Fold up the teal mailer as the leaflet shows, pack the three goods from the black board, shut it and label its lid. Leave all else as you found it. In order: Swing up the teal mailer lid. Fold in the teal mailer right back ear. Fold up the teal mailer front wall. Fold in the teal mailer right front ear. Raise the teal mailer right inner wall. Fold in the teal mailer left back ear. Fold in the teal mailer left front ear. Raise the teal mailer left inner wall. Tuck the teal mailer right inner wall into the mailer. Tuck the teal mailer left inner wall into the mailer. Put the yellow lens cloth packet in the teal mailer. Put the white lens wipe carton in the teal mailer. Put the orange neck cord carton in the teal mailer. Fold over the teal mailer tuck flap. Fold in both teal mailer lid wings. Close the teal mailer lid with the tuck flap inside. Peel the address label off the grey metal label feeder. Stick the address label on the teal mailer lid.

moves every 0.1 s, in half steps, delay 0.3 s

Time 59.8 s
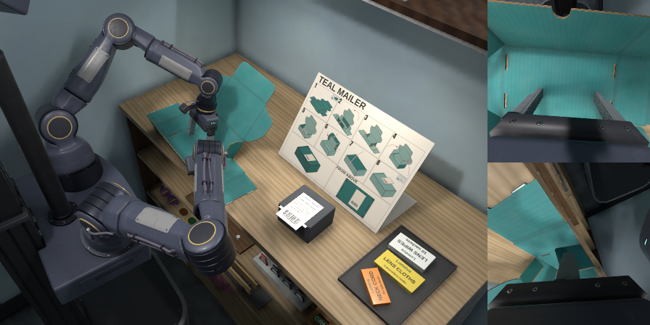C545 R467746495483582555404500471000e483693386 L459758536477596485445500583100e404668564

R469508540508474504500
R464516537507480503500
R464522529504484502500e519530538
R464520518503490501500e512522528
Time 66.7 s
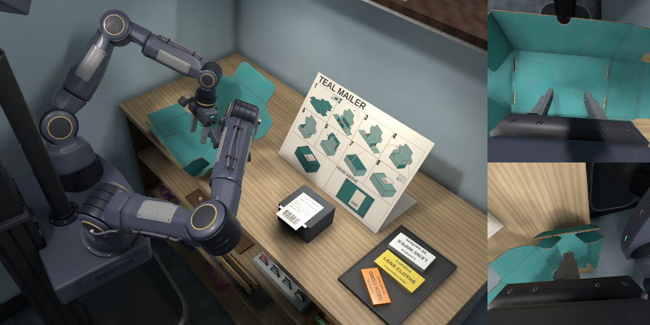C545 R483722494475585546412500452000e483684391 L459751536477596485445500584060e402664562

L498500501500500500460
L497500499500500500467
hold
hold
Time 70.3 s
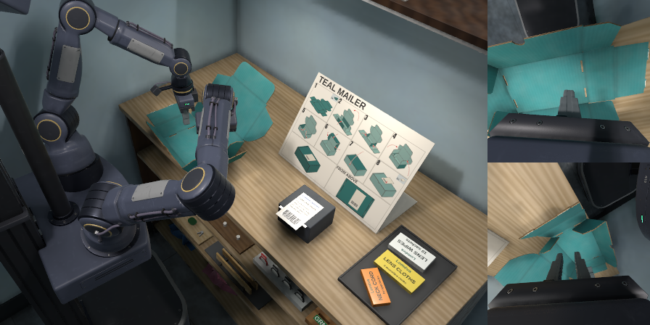C545 R475723504493594533400495495036e478663409 L447740547506600499477502597000e377636537

R471532539477554501528e501498597 L476498577496556476500
R471550539483554504500e503512590 L478500578496556476500
R476576536487554506500e509524581 L488506574496556476500
R482596530492552506500e514534573 L503514568497554478500
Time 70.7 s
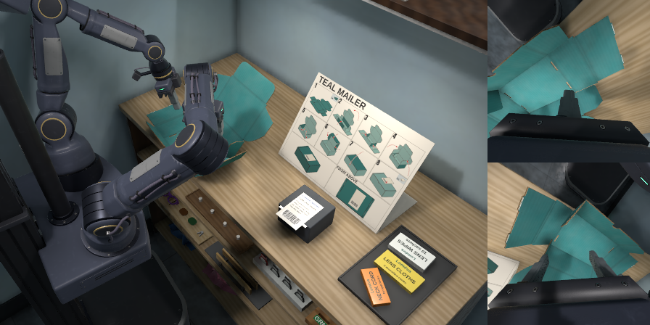C545 R468725513504599513407498538094e476658431 L440737563528596492517503599000e363637545

R485606527493554507500e516542569 L531530563497550485500
R485602525495550506500e513544564 L556544556497546492500
R491576516498530504500e509536542 L570550549497542495500
R495550503e508524522 L571550543498538497500
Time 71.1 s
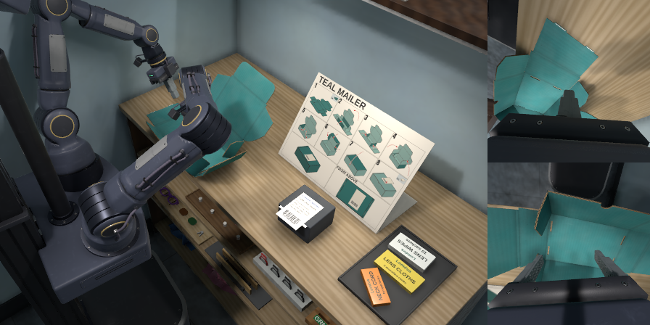C545 R464743521502600502430500572100e478665448 L439740579536590476555500584000e367644558

R498534497e507516510 L543530524501524497500
R498528497e507516510 L513508505
R498524497
hold
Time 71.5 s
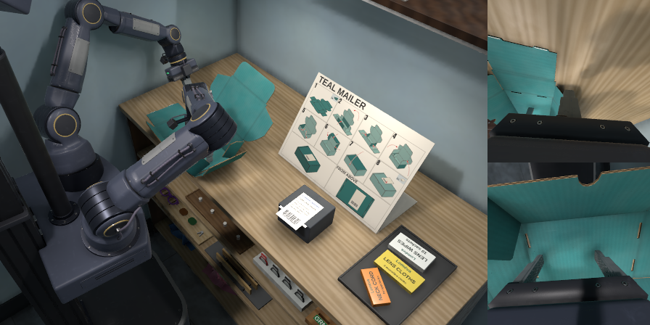C545 R462759524500600500445500583100e480670454 L454751590530588463577501563000e382660571

hold
R498524497498500501500
hold
hold
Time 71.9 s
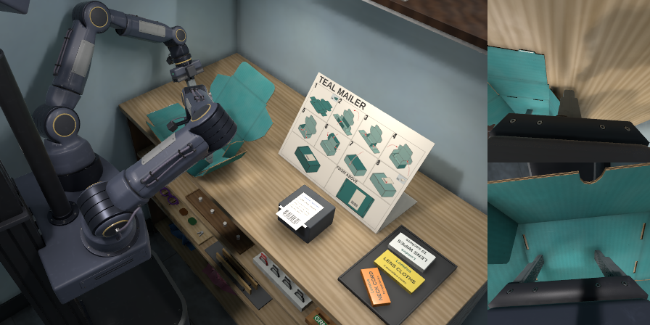C545 R462759524501600500445500583100e480670454 L454751590530588463578500563000e382660571

hold
hold
L502496499
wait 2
L500498500
hold
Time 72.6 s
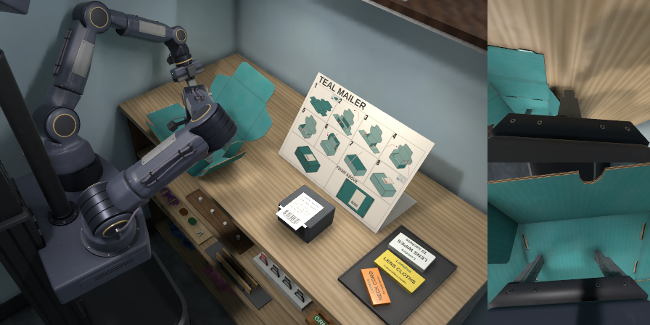C545 R462759524500600500445500583100e480670454 L455750590530588463578500563000e383660571

hold
Le507498495
Le513496491
hold
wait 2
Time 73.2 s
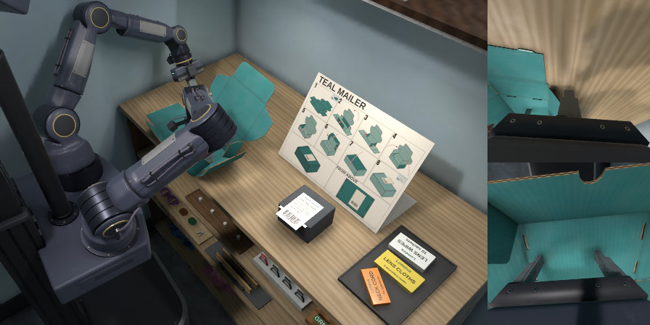C545 R462759524500600500445500583100e480670454 L455750590530588463578500563000e384659570

L524522461483500485500
L542538427467500474500
L517520440475496481500
L482486464490492492500
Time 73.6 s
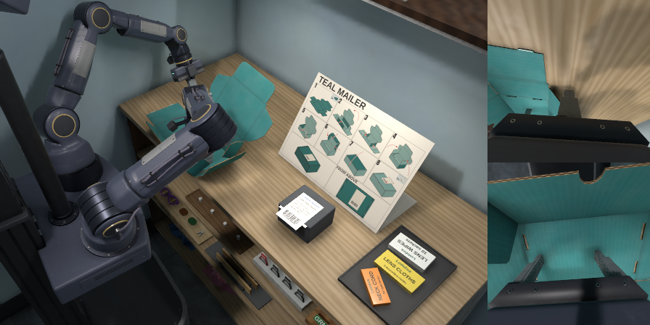C545 R462759524500600500445500583100e480670454 L457752587534585459578499562000e384661571

L465472463497484499500
L462472463500474500500
L470474463500468500500
L478474461500468500500
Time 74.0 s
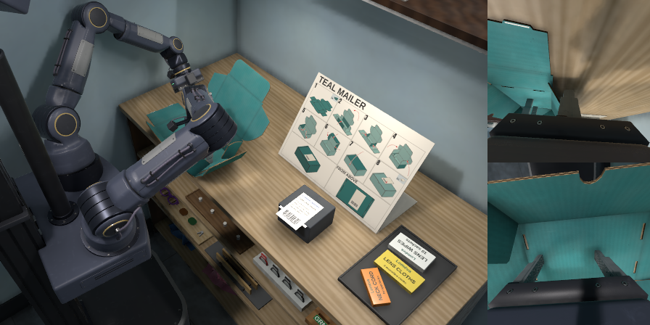C545 R462759524500600500445500583100e480670454 L455751577545576454572500570000e378659572

L490478461500468500500
L501480458500466500500
L511484456500468500500
L518488456500470500500
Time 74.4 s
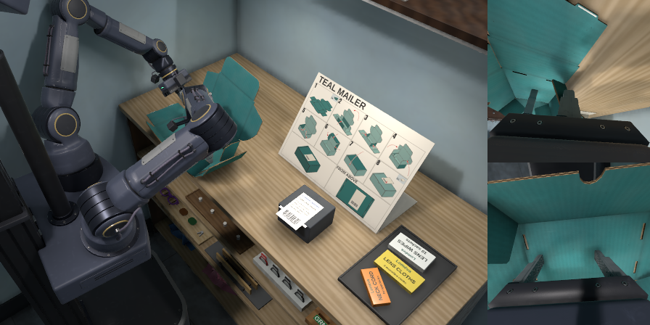C545 R462759524500600500445500583100e480670454 L451747569554576465554500584000e368649564

L525498459500482500500
L529506458
L532516461
L532520469
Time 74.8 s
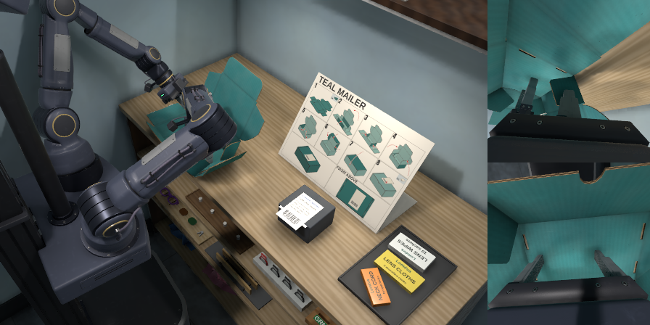C545 R462759524500600500445500583100e480670454 L455745560560576477536500593000e367644558

L531522478
L528520488
L517512496
L500502500
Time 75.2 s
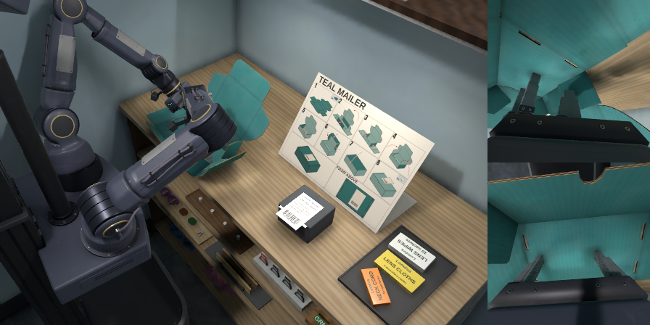C545 R462759524500600500445500583100e480670454 L462749553560576477536500593000e373647560

L460488506e469484487
L420476511e435470476
L403470518e418468472
L401474522
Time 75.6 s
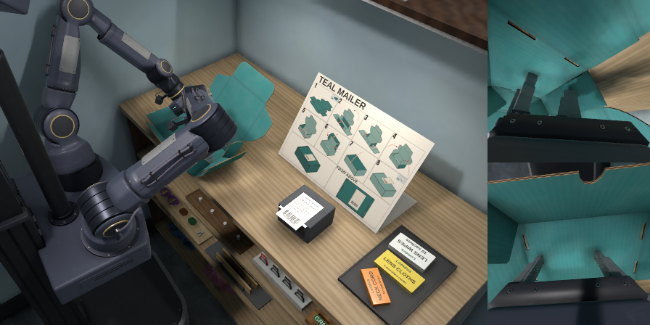C545 R462759524500600500445500583100e480670454 L461749553560576477536500593000e373647560

L404486534
L410496545
L412506546499500503500
L415514532502500506500
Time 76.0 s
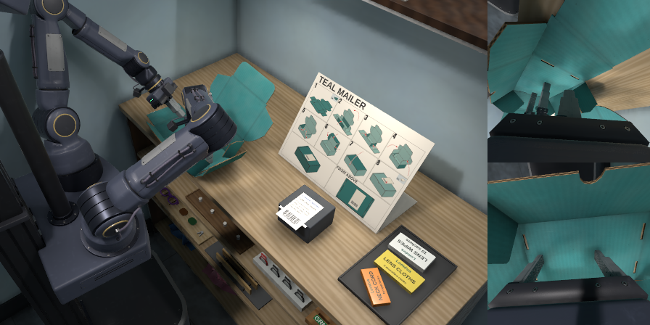C545 R462759524500600500445500583100e480671454 L440744559561576477536500593000e356641554

L415524500503500512500
L419532471507502517500
L425536457508500519500
L432532457507500517500
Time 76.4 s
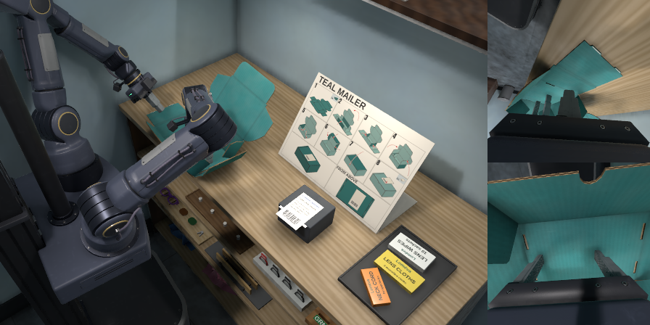C545 R462759524500600500445500583100e480671454 L421747565557579478536500593000e349639549

L455520470503500512500
L479510488
hold
L499502498
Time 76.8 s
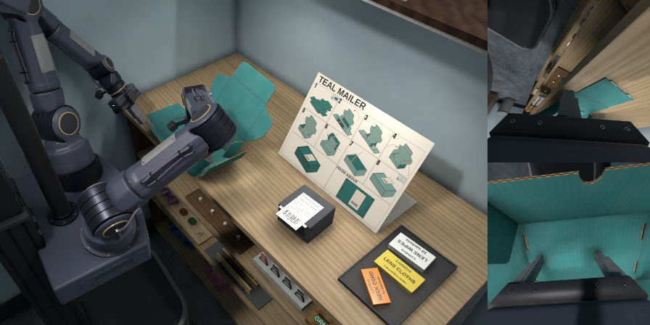C545 R462759524501600500445500583100e480671454 L407754556548586482536500593000e345637543

hold
hold
hold
hold
hold
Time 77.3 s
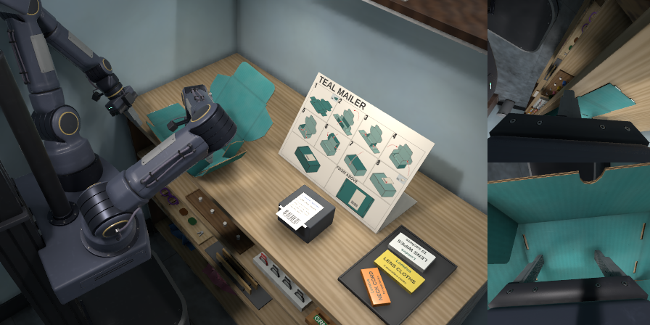C545 R462759524501600500445500583100e480671454 L406754556547586482536500593000e345637543

hold
L500502500
hold
L500500500
hold
L512498482
R498526497 L534498450501500502500
L545492449501502502500
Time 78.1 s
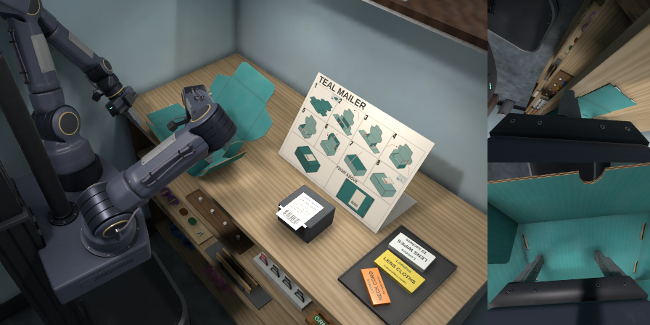C545 R462759524501600500445500583100e480671454 L406755556547586482536500593000e345637544

L539482486500504500500
L536474517498510497500
L541472528497520495500
L544476525495524493500
